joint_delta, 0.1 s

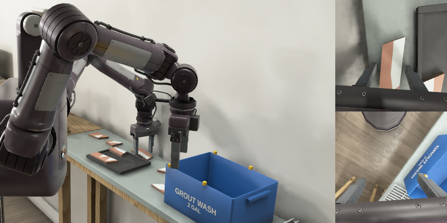R joints 161 14 -140 105 -48 59 -170, 449 -104 271, 0 0 -100, 31 95 0, 110. L joints -24 120 -13 89 -50 28 -139, 394 577 20, 0 -1 -100, -88 -48 0, 61. Torso joints 648. Base. Camera 290 -1174 695, 11 96 -27, 99 -10 5

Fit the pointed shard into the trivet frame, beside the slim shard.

L494498503498503498501500 B500500500
